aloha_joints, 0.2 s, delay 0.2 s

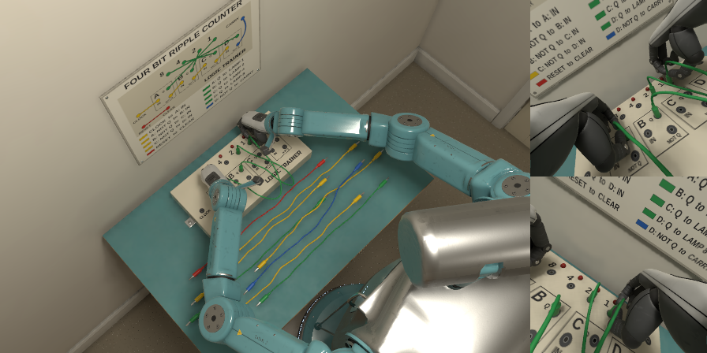R joints 65 11 -68 54 36 -50 51, 655 -69 66, 2 18 -98, 100 -1 1, 0, tips 18 36 104, 20 55 106, 6 43 69. L joints 59 20 -66 74 30 -57 58, 610 81 66, 2 -18 -98, -100 0 -2, 0, tips 17 -36 104, 19 -55 105, 7 -44 68. Torso joints 340. Base. Camera 151 345 1387, 27 -26 -93, -69 -73 0
[1.033, 0.350, -1.158, 1.291, 0.526, -0.993, 1.017, 0.00, 0.017, -0.036, 0.104, 0.019, -0.055, 0.105, 0.007, -0.044, 0.068, 1.136, 0.195, -1.180, 0.949, 0.627, -0.875, 0.895, 0.00, 0.018, 0.036, 0.104, 0.020, 0.055, 0.106, 0.006, 0.043, 0.069, 0.340, 0.000, 0.000, 0.000]

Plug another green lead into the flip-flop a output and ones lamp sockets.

[1.041, 0.368, -1.146, 1.336, 0.531, -1.028, 1.019, 0.01, 0.017, -0.035, 0.104, 0.019, -0.058, 0.106, 0.006, -0.044, 0.069, 1.141, 0.225, -1.168, 1.016, 0.623, -0.917, 0.908, 0.02, 0.018, 0.034, 0.104, 0.020, 0.057, 0.106, 0.006, 0.043, 0.069, 0.340, 0.000, 0.000, 0.000]
